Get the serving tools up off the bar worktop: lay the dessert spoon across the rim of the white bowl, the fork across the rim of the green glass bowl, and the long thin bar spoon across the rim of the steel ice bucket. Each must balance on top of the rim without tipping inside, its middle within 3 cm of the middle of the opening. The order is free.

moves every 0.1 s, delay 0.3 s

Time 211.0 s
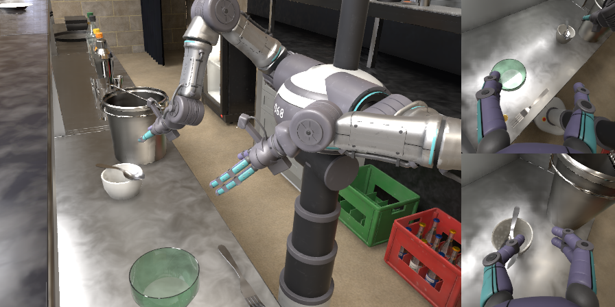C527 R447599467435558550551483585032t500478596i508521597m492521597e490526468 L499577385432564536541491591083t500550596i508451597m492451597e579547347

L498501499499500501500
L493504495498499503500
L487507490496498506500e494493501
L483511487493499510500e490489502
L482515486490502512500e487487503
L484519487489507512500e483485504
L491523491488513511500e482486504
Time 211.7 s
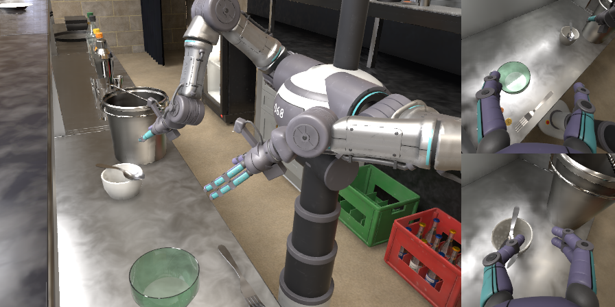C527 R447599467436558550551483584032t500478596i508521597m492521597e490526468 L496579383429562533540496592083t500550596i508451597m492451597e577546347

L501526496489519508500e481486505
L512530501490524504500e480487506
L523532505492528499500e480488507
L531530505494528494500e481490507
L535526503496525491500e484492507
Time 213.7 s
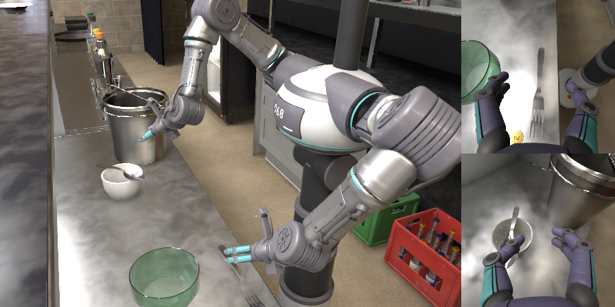C527 R447599467436558550551483584032t500478596i508521597m492521597e490526468 L507620382460566564590517539066t500539596i508462597m492462597e553544349

Lt500494500i500512500m500512500
Lt500492500i500505500m500505500
Lt500492500i500505500m500505500
Lt500492500i500504500m500504500
hold
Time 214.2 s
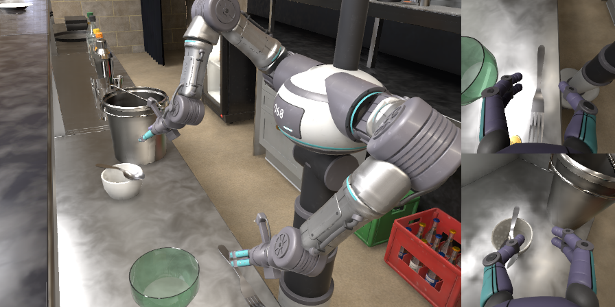C527 R447599467436558550551483584032t500478596i508521597m492521597e490526468 L507622383460566564590517539041t500530596i508478597m492478597e552546348

Lt500494500
L498506503t500495499i500504499m500504499
L496516507t500497500i500500499m500500499
L495521508t500499500i500499500m500499500
L495520508
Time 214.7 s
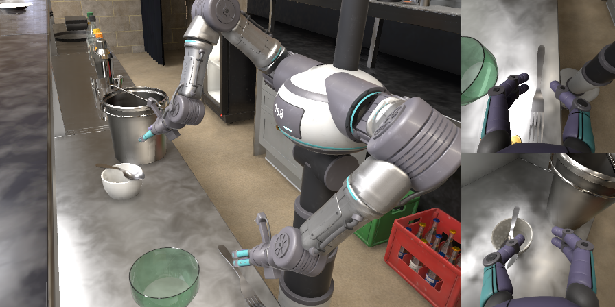C527 R447599467436558550551483584032t500478596i508521597m492521597e490526468 L507622383460566564590517539025t500520597i508484597m492484597e552546348

L496517506
L497514504
L498512502
L499511501
L500507501
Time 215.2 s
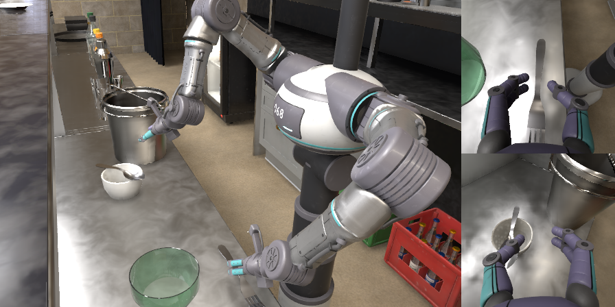C527 R447599467436558550551483584032t500478596i508521597m492521597e490526468 L505632386460566564590517539022t500517596i508484597m492484597e548556347

L500503501
Lt500501500
hold
Li500501500m500501500
L500500500t500497501i500504500m500504500
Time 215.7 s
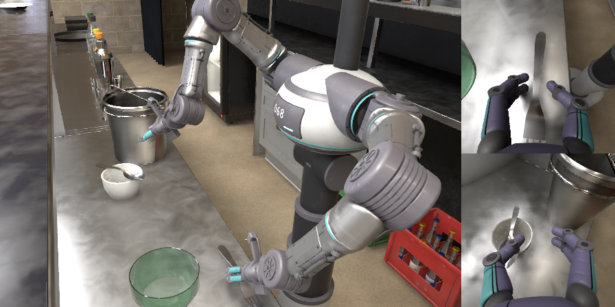C527 R447599467436558550551483584032t500478596i508521597m492521597e490526468 L504636387460566564590517539021t500516595i508484597m492484597e547560347

L500498500i500505500m500505500
L500498500t500496500i500505500m500505500
L500498500t500494500i500506500m500505500
Li500506500m500505500
L500499500500501500500t500495500i500506500m500505500
Lt500495500i500506500m500505500
Lt500495500i500506500m500506500
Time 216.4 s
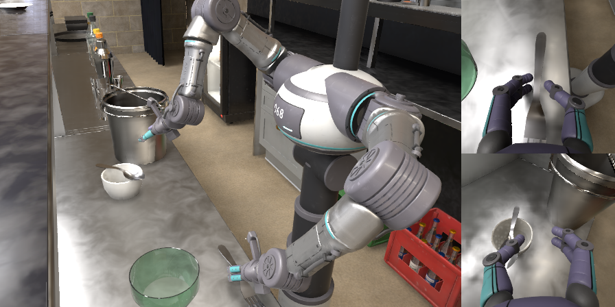C527 R447599467436558550551483584032t500478596i508521597m492521597e490526468 L504635387460566564590517539012t500512596i508489597m492489597e547560347

Lt500497499i500502499m500503499
Lt500493496i500505497m500505497
Lt500489493i500508495m500508495
Lt500488494i500509496
Lt500493497i500507497m500505498
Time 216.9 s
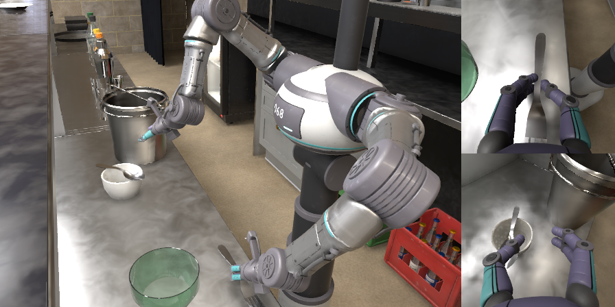C527 R447599467436558550551483584032t500478596i508521597m492521597e490526468 L504635387460566564591517538003t500508597i508494598m492493598e547559348

Lt500497499
hold
L500496500
L500490500500499500500t500496498
L496486498500497500500
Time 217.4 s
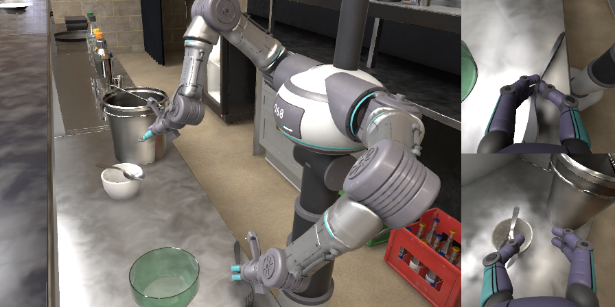C527 R447599467436558550551483584032t500478596i508521597m492521597e490526468 L504635387460566564591517538000t500504595i508497596m492496596e547559348

L490483496501494501500
L483478493501490501500
L477473491502486501500
L474471489502483502500
L471470488502482502500
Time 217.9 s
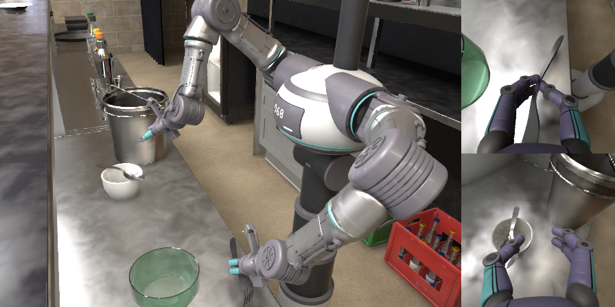C527 R447599467436558550551483584032t500478596i508521597m492521597e490526468 L502630386457565562589518543000t500504595i508497596m492497596e548555347

L470474488502482502500
L470480488502482502500
L471489488502482502500
L473498489502483502500
L479504491501487502500
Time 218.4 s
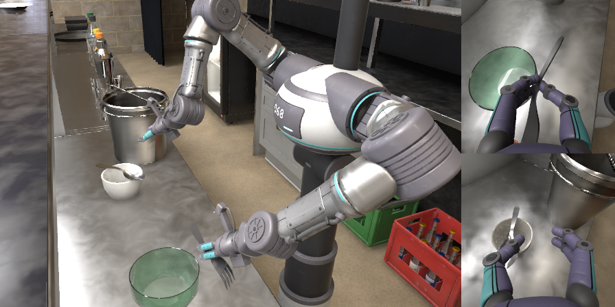C527 R447599467436558550551483584032t500478596i508521597m492521597e490526468 L487615380438562548571518568000t500504595i508497596m492497596e551549348

L485508493501491502500
L491507496500494501500
L496504498500497500500
hold
hold
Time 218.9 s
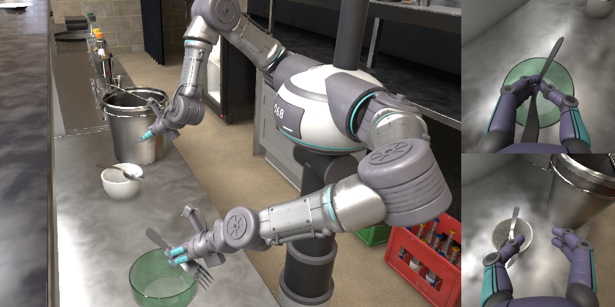C527 R447599467436558550551483584032t500478596i508521597m492521597e490526468 L473614375425558532549517585000t500504595i508497596m492497596e550559346

L500500501
hold
L500501500
L500505500
L500509501
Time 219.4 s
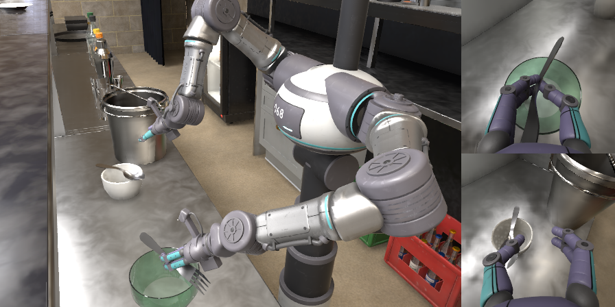C527 R447599467436558550551483584032t500478596i508521597m492521597e490526468 L472615374424558530547517587000t500504595i508497596m492497596e550562346

L500509500
L500507500
L500505501
L500505500
hold
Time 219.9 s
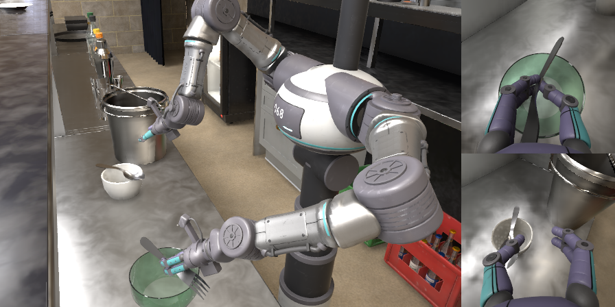C527 R447599467436558550551483584032t500478596i508521597m492521597e490526468 L472619374424558530547517587000t500504595i508497596m492497596e550564346

hold
Lt500499500i500503499m500501500
Li500502500
Lt500500499i500501500m500500499
Lt500500499i500499500m500499500
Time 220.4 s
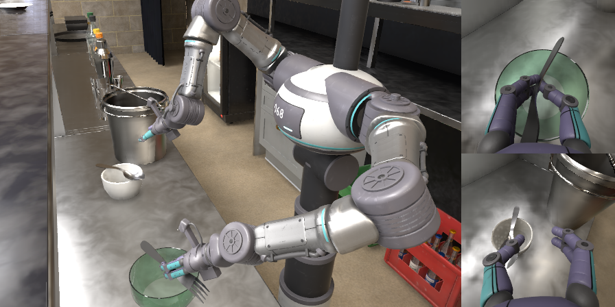C527 R447599467436558550551483584032t500478596i508521597m492521597e490526468 L472620374424558530547517586000t500504595i508497596m492497595e549566346

Lt500501500
Lt500501500i500499499m500498500
Lt500502500i500498499m500498500
Lt500506500i500493500m500494500
Lt500510501i500489501m500490501
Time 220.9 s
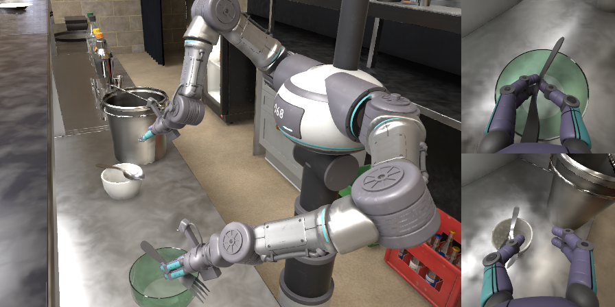C527 R447599467436558550551483584032t500478596i508521597m492521597e490526468 L472621374424558530547517586000t500505595i508496596m492497595e549566346

Lt500513501i500487501m500487501
hold
hold
Lm500497500
L501496500
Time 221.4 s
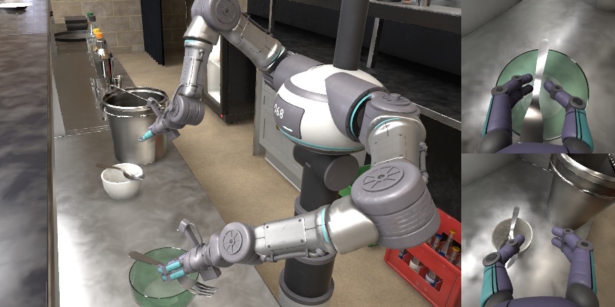C527 R447599467436558550551483584032t500478596i508521597m492521597e490526468 L472621374424558530547517586016t500514596i508486597m492487596e549566347

L502489500
L504484501
L507482502
L513480504
L520476506e524491495
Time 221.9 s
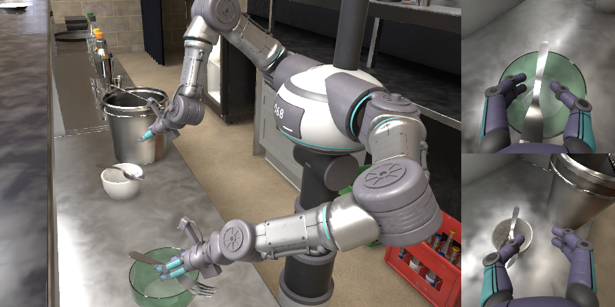C527 R447599467436558550551483584032t500478596i508521597m492521597e490526468 L472618374424558530547517586028t500520596i508481597m492481596e550564346

L525473508e530491495
L529471510e532488497
L526474509e529490499
L519480507e522496500
L512487505e515498500
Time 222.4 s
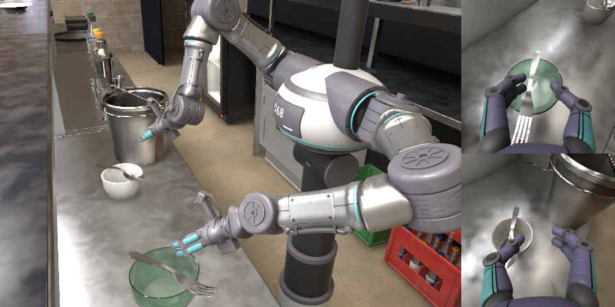C527 R447599467436558550551483584032t500478596i508521597m492521597e490526468 L481606376424558530547517587028t500520596i508481597m492481596e560558344

L506493502e506499501
Le503500500
hold
hold
hold
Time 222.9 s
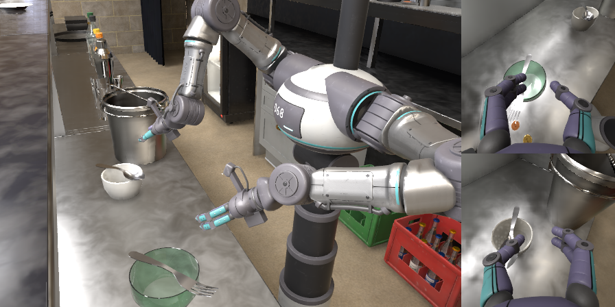C527 R447599467436558550551483584032t500478596i508521597m492521597e490526468 L490597380424558530547517586028t500520596i508481597m492481596e570555344

hold
hold
hold
hold
hold
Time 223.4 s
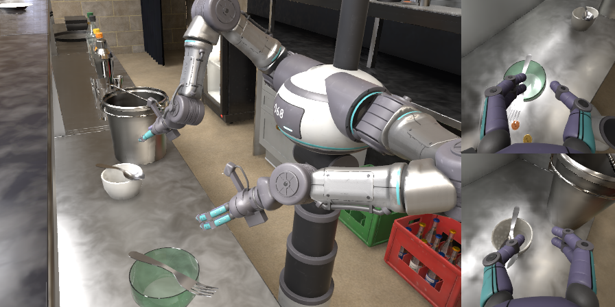C527 R447599467436558550551483584032t500478596i508521597m492521597e490526468 L490597380424558530547517586028t500520596i508481597m492481596e571555344

hold
hold
hold
hold
hold
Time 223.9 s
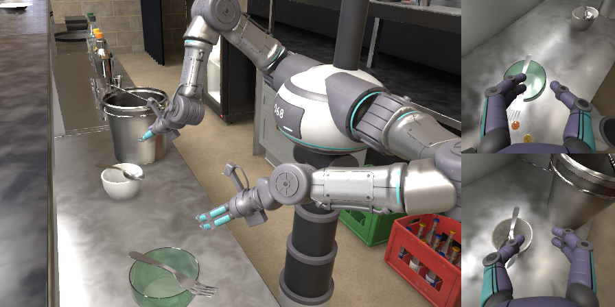C527 R447599467436558550551483584032t500478596i508521597m492521597e490526468 L490597379424558530547517586028t500520596i508481597m492481596e571555344

done
